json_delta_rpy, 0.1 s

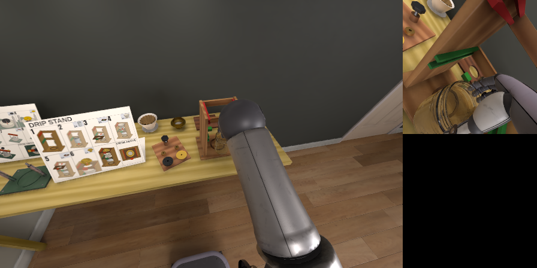R 613 -233 150, 0 1 -100, 98 21 0, 73, tips 13 -5 105, 17 81 105, 3 80 106, -11 75 102. Base. Head -11 46. Camera 131 -17 697, 68 -14 -72, -20 -98 0

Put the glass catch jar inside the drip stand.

{"arm": {"position": {"x": 3.5, "y": 0.1, "z": -0.5}, "grip": 0.71}}
